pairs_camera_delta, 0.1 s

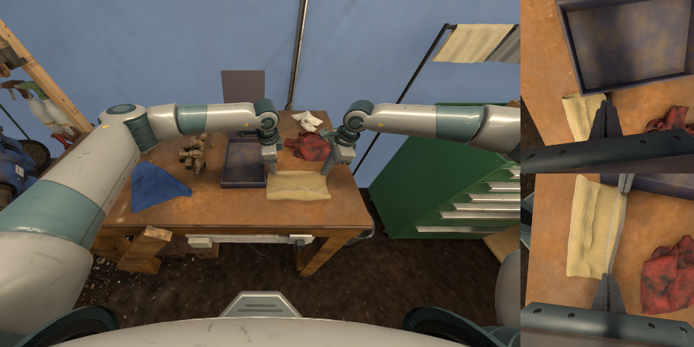R 255 -8 715, -10 60 80, 1 -80 60, 2. L 49 -16 717, 14 58 81, 0 -81 58, 2. Base. Head 0 50. Camera 641, 0 -64 -77

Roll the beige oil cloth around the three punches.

R: position x=+0 y=-1 z=-25 rotation rx=+2.7 ry=-1.2 rz=+1.0 grip=-2 | L: position x=+0 y=+0 z=-26 rotation rx=+3.4 ry=+0.0 rz=+0.0 grip=-2 | base forward=+0 left=+0 turn_left=+0.0 | head pan=+0.2 tilt=+0.0
